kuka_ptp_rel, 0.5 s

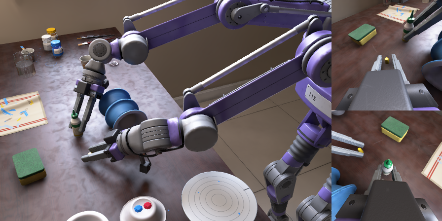R joints 15 77 104 38 63 -65, 801 -274 33, 51 42 -75, 63 -78 0, 27. L joints -16 77 117 37 37 -48, 791 -158 19, 61 -57 -55, -68 -73 0, 28. Torso joints 317. Camera 848 476 630, -33 -73 -60, -91 41 1

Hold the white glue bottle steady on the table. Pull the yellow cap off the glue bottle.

R: GRIP(44.0)
